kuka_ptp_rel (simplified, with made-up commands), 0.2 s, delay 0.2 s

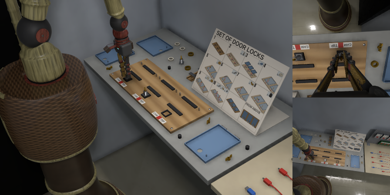R joints -25 19 44 107 1 9 11, 395 175 871, 0 0 -100, -23 97 0, 16. Torso joints 349. Base. Camera 86 -1443 1959, 19 77 -61, 95 -31 -10

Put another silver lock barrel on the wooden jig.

PTP_REL {A1 0.05, A2 0.13, A3 0.05, A4 -0.10, A5 0.10, A6 -0.07, A7 -0.15}
GRIP(0.2)
